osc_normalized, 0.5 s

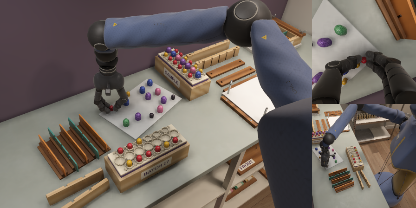R 830 221 35, 0 0 -100, 16 99 0, 10, tips 0 -17 177, 15 13 178, -15 16 179. Camera -24 235 866, 70 -16 -69, -18 -98 4

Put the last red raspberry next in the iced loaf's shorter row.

[-0.001, -0.002, 0.006, 0.000, 0.000, 0.000, 0.96, 0.000, 0.009, -0.004, 0.000, -0.006, -0.003, 0.000, -0.016, -0.007]
